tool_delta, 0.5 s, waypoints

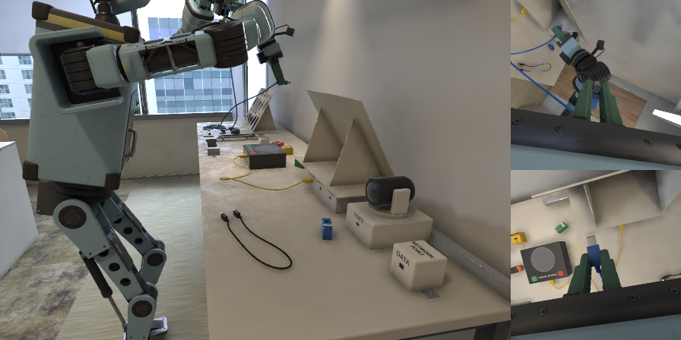R 86 49 1121, 37 93 6, 17 0 -99, 15. L -61 -201 1273, 58 40 -70, 32 -91 -26, 12. Base. Camera 417, 0 31 95, 100 1 0

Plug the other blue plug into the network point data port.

R500500500500500500485 L501500500500500500488 B495425501
